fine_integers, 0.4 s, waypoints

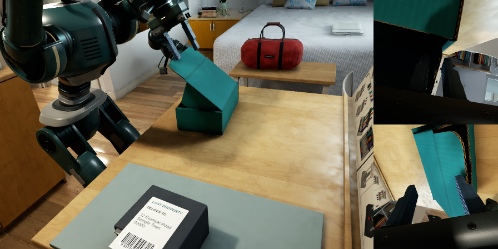R 447 -39 224, 44 1 -90, -90 -1 -44, 57. L 459 96 105, 83 2 -56, -3 100 -1, 19. Base. Camera 761 -775 450, -36 78 -51, 93 37 -8
44722,-3940,22356,-19728,19526,-4492,5663,45937,9621,10527,-372,21672,89,1940,0,0,0

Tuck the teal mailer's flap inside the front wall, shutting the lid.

44738,-3950,21820,-19729,19529,-4502,5670,43754,9744,12167,-418,21735,13,2469,5,-8,0
